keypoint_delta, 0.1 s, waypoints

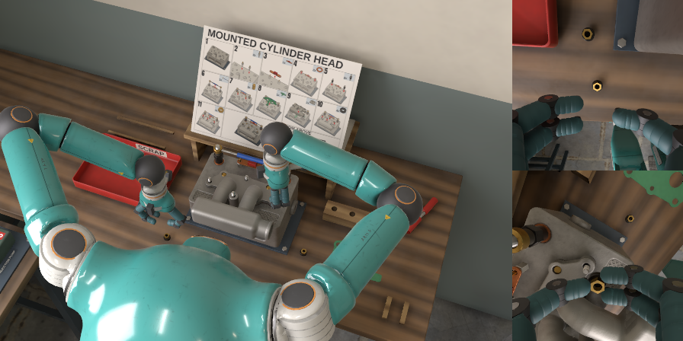R 23 1348 875, 0 100 1, 22 1 -98, 9, tips 0 -16 130, 12 11 131, -12 11 131. L -269 1445 861, 0 100 1, 94 1 -35, 27, tips 0 23 129, 12 -22 131, -12 -22 130. Base. Camera 1531, -2 82 58, 100 2 0

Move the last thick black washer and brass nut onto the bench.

R510478466514501489488500508t500507496i500494497m500495497 L506412500505501503494501497t500499501i500500500m500500501 B500499500
